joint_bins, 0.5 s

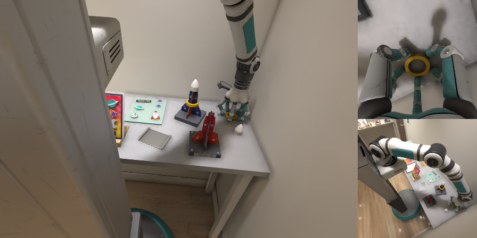R joints 56 80 61 0 39 45, 421 -532 867, 0 0 -100, -18 -98 0, 70, tips 0 -42 147, 41 -14 147, 26 35 147, -25 35 147, -41 -13 147. Torso joints 921. Base. Camera -218 -194 1333, 78 -10 -61, -7 -99 7

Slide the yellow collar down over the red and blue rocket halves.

128 130 126 128 128 128 65 128 133 127 124 130 128 125 124 127 131 124 127 133 129 127 128 128 128 128
